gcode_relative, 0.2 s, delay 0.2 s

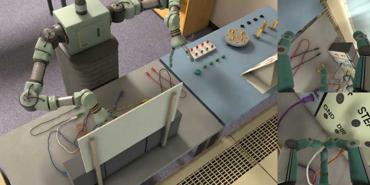R 589 -149 928, 66 26 -71, 42 -90 6, 10, tips 0 -15 132, 10 5 132, -11 7 132. L 509 381 1099, 73 -9 -67, 67 -6 74, 142, tips 0 82 147, 71 -41 147, -71 -41 147. Base. Camera 1300 -538 2317, -49 37 -79, 57 82 3

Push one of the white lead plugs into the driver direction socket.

T1 G91 G1 X9.8 Y0.9 Z-3.4 A0.0 B0.0 C0.0 S0.0
T1 M100 (thumb) 0.0 -1.9 1.0
T1 M100 (index) 2.3 1.0 1.6
T1 M100 (middle) -1.1 0.0 1.0
